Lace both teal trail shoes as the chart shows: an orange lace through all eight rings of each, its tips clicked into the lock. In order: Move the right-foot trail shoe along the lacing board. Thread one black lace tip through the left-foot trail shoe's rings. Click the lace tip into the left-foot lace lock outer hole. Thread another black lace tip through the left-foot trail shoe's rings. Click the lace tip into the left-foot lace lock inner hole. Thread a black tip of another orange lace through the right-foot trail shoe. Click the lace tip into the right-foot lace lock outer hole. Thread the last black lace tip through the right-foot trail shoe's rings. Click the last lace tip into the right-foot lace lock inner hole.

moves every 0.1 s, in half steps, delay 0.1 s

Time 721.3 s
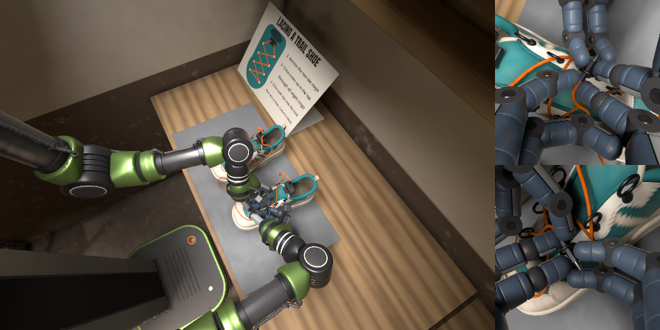C565 R516678292493575565596523484000t500487629i512506632m488499628e464620212 L513675299555581482433531432000t500507645i512493645m488522598e409622303

R501498497t500496500i500509499m500514502 Lt500501499
Lt500499500
hold
R498500496
R498498496498500501500
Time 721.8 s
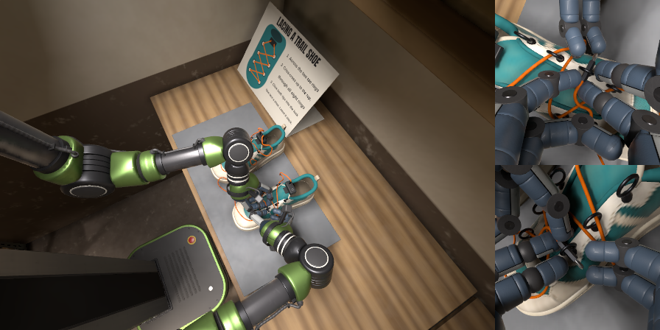C565 R517678292493575565596523484014t500483629i512515630m488514630e464620212 L513675299555581482433531432000t500509645i512495645m488522598e409622303

hold
hold
hold
Rt500503500i500497500m500497500
Rt500505500i500495500m500495500
hold
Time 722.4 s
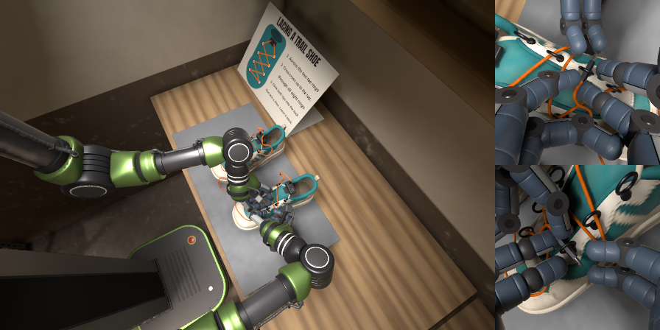C565 R517678292492576565596523484014t500484629i512515630m488515630e464620212 L513675299555581482433531432000t500508645i512494645m488522598e409622303

Rt500505500i500495500m500495500
Rt500505500i500495500m500495500
Rt500505500i500495500m500495500
Rt500505500i500495500m500495500
Rt500505500i500495500m500495500
